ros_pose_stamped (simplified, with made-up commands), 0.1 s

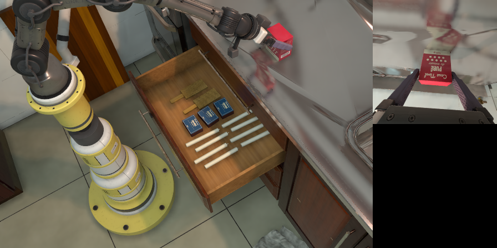R 572 367 387, 46 53 -71, -76 65 0, 80. Camera 722 -443 1268, -30 44 -85, 92 35 -15
pose: {position: {x: 0.5723, y: 0.3672, z: 0.3874}, orientation: {x: -0.386, y: 0.840, z: 0.159, w: 0.346}}
gripper: {position: 0.0800}

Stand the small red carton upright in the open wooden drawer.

pose: {position: {x: 0.5803, y: 0.3763, z: 0.3764}, orientation: {x: -0.386, y: 0.840, z: 0.159, w: 0.347}}
